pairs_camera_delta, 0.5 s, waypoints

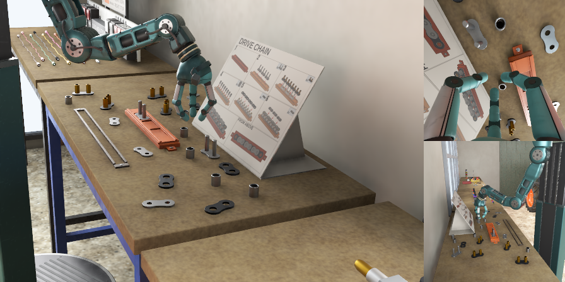R -50 -72 1505, -2 94 35, -90 -17 40, 29, tips 0 -23 152, 20 11 152, -20 11 152. Base. Camera 551, 4 -93 -35

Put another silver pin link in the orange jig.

position x=+38 y=+33 z=-51 rotation rx=+0.3 ry=+3.0 rz=+1.9 grip=+1 thumb thumb_x=+0 thumb_y=+0 thumb_z=+0 index index_x=+0 index_y=+0 index_z=+0 middle middle_x=+0 middle_y=+0 middle_z=+0 | base forward=+0 left=+0 turn_left=+0.0
